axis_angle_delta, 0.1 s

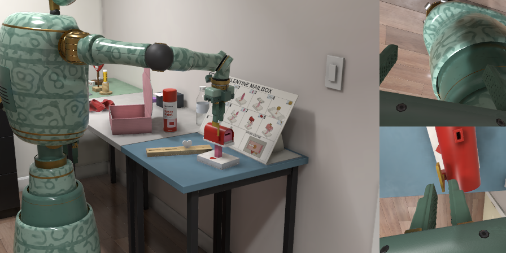R 494 -461 971, 0 6 -100, 99 12 1, 16. L 140 158 703, 0 0 -100, 0 -100 0, 110. Base. Camera -628 -1951 1484, 53 80 -28, 83 -55 0

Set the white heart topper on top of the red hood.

right position: -0.1 1.5 2.1; rotation: 0.00 0.00 1.00 5.0
left position: 0.0 0.0 0.0
base: 0.0 0.0 0.0
